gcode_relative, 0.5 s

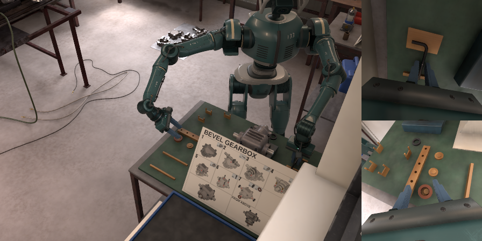R 434 -480 927, 7 70 -71, 99 -10 0, 56. L 592 52 888, 0 1 -100, -59 -81 -1, 16. Base. Camera 1645 -454 2157, -72 -1 -69, 0 100 -1

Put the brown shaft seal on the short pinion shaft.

T1 G91 G1 X1.8 Y-3.7 Z-18.0
T2 G91 G1 X-0.1 Y0.0 Z-0.3 A0.0 B0.0 C0.0 S19.8
